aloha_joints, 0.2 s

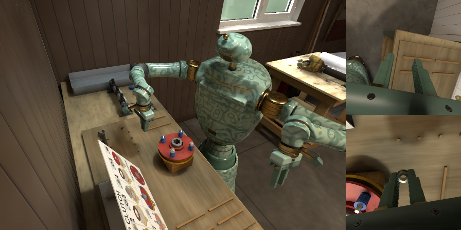R joints 103 40 -85 100 133 -119 -69, 512 -185 162, 1 0 -100, -18 -98 0, 16. L joints 97 89 -65 132 127 -122 -27, 400 413 220, 30 15 -94, 91 -35 24, 32. Torso joints 265. Base. Camera 988 414 832, -60 -52 -61, -69 72 5
[1.691, 1.555, -1.142, 2.296, 2.213, -2.123, -0.471, 0.29, 1.801, 0.700, -1.477, 1.750, 2.319, -2.069, -1.209, 0.15, 0.265, 0.000, 0.000, 0.000]

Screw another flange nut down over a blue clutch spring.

[1.690, 1.556, -1.142, 2.296, 2.212, -2.120, -0.474, 0.29, 1.820, 0.569, -1.426, 1.746, 2.398, -2.152, -1.426, 0.06, 0.265, 0.000, 0.000, 0.000]
